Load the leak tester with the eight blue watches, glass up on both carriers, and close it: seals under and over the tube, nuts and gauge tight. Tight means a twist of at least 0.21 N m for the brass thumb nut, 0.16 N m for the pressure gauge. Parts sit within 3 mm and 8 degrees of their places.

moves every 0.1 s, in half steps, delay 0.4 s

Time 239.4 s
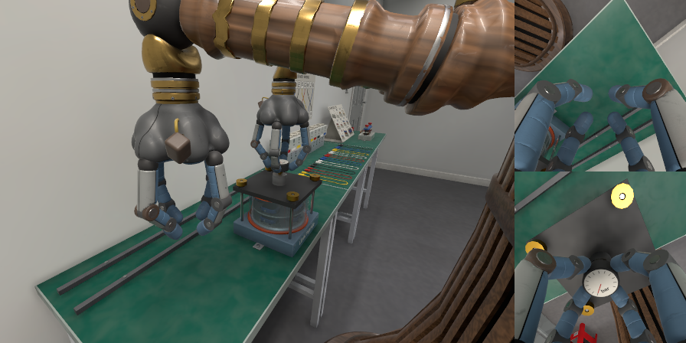C520 R513549398500600501595501469044t500469678i532500678m501532678r469500677e617492399 L471549327500600500452500412039t500529679i528501679m500472678r471500679e568491290

R503500500499508501500
R503498500499540501500
R503496500500574500500
R503496500499588499500
R503496500500590500500
R503496500500590500500
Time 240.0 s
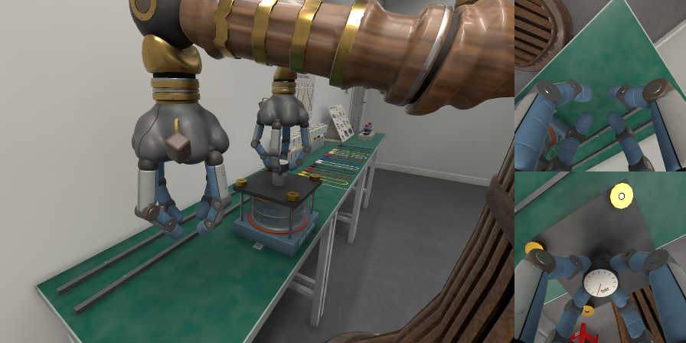C520 R513549398499600500593501463044t500469678i532500678m501532678r469500678e617492399 L471549327500600500452500412039t500529679i528501679m500472678r471500679e568491290

R503496500500590500500
R503496497500590500500
R503496497499590501500
R503496500499590501500
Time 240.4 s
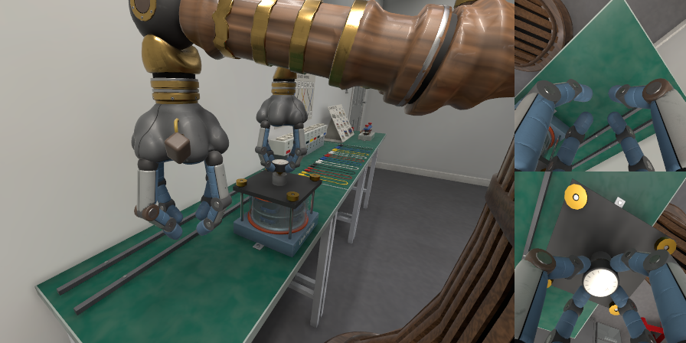C520 R513549398500600500549500413044t500469678i532500678m500532678r468500678e617492398 L471549327500600500452500412039t500529679i528501679m500472678r471500679e568491290

R501496499500590500500
R501496499500590500500
R501496499499590501500
R501496499499590501500
